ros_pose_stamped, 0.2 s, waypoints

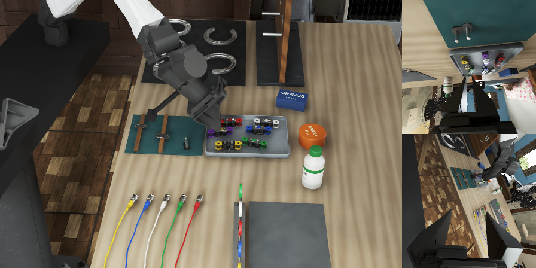R 218 -192 195, 67 53 -52, 72 -33 61, 75. L 572 35 65, 72 17 -67, -21 98 1, 13. Camera 835 -1192 1004, -19 77 -61, 97 24 0
right_pose: {position: {x: 0.2178, y: -0.1915, z: 0.1949}, orientation: {x: 0.651, y: 0.580, z: 0.488, w: 0.031}}
right_gripper: {position: 0.0750}
left_pose: {position: {x: 0.5720, y: 0.0348, z: 0.0652}, orientation: {x: -0.095, y: 0.910, z: 0.049, w: 0.400}}
left_gripper: {position: 0.0131}

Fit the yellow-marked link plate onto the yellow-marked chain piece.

right_pose: {position: {x: 0.2178, y: -0.1915, z: 0.1948}, orientation: {x: 0.651, y: 0.580, z: 0.488, w: 0.031}}
left_pose: {position: {x: 0.5868, y: 0.0304, z: 0.0551}, orientation: {x: -0.086, y: 0.911, z: 0.055, w: 0.400}}
left_gripper: {position: 0.0110}
